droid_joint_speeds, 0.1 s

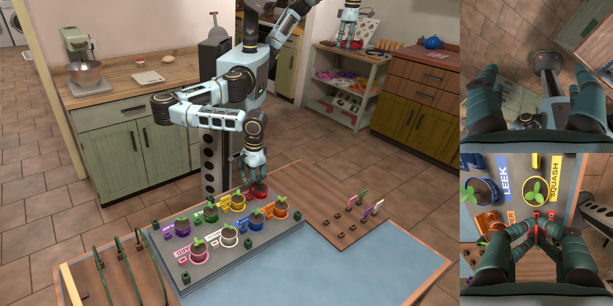R joints 94 130 -93 136 -92 92 41, 222 -460 132, 0 0 -100, -82 57 0, 0, tips 18 -7 131, 19 8 132, -19 6 131, -19 -9 131. L joints 158 30 -127 81 -37 106 -51, 415 186 464, 0 0 -100, 0 -100 0, 112, tips 19 66 131, 19 -66 131, -19 -66 131, -19 66 131. Torso joints 690. Base. Camera 422 -1180 753, -30 77 -57, 93 37 1

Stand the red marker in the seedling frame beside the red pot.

[-0.03, 0.06, -0.06, 0.10, -0.16, -0.12, -0.13, 1.00, 0.000, 0.000, 0.000, 0.000, 0.000, 0.000, 0.000, 0.000, 0.000, 0.000, 0.000, 0.000, 0.00, 0.00, 0.00, 0.00, 0.00, 0.00, 0.00, 0.00, 0.000, 0.000, 0.000, 0.000, 0.000, 0.000, 0.000, 0.000, 0.000, 0.000, 0.000, 0.000, 0.000, 0.000, 0.000, 0.00]
